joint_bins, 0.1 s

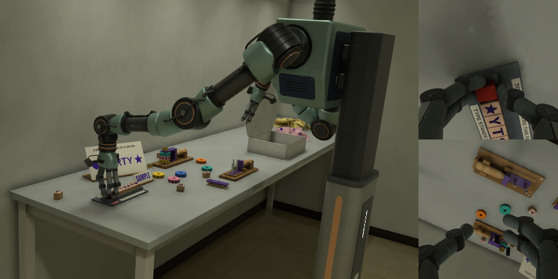R joints 5 21 132 17 -111 -107, 461 -300 1021, 41 -7 -91, -44 86 -27, 38, tips 0 -28 146, 12 27 147, -12 27 147. L joints 41 12 39 9 -81 159, 598 357 797, -2 0 -100, 98 -21 -2, 21, tips 0 20 145, 12 -12 144, -12 -23 147. Torso joints 783. Base. Camera -508 1377 1346, 55 -80 -22, -81 -58 8

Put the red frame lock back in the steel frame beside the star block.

128 128 128 128 128 128 78 128 128 128 128 128 128 128 128 128 127 128 132 128 125 129 75 128 130 128 128 124 129 128 128 128 128 128 128 128
